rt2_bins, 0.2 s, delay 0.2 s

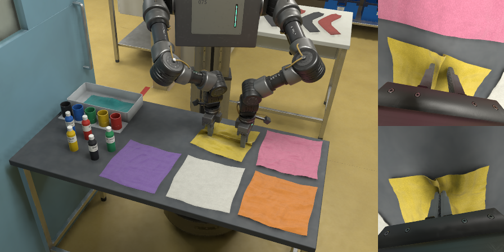R 311 -12 14, 0 0 -100, -93 38 0, 2. L 380 134 19, 0 0 -100, 93 -37 0, 30. Base. Camera 1744 -104 1142, -80 0 -61, -1 100 1

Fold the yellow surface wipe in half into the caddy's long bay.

0 128 128 128 128 128 128 247 128 128 128 128 128 128 186 128 128 128
